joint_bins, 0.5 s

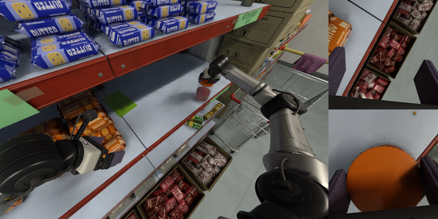R joints 39 77 -30 84 -120 79 45, 502 -679 162, 33 -32 -89, -70 -72 0, 91. L joints 79 30 -64 120 -93 81 19, 431 9 255, 10 -52 -85, -93 -34 10, 94. Torso joints 328. Camera 218 -49 614, 48 -41 -78, -65 -76 0

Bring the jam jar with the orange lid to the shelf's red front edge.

125 128 127 128 128 125 129 221 128 128 128 128 128 128 128 255 128
